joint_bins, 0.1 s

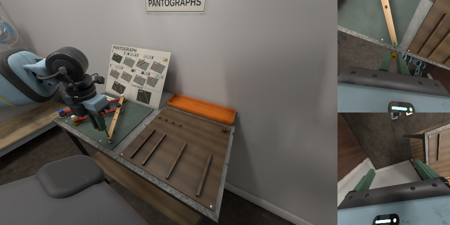R joints 153 48 -88 121 -59 101 -104, 384 -198 228, 0 0 -100, 0 100 0, 110. L joints 120 95 -71 133 -78 102 53, 325 420 109, -1 0 -100, 24 -97 0, 18. Torso joints 330. Base. Head 34 39. Camera 209 48 416, 64 44 -63, 56 -83 0

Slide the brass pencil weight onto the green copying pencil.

128 128 128 128 128 128 128 255 127 127 128 127 127 127 128 0 128 128 128 128 128 128
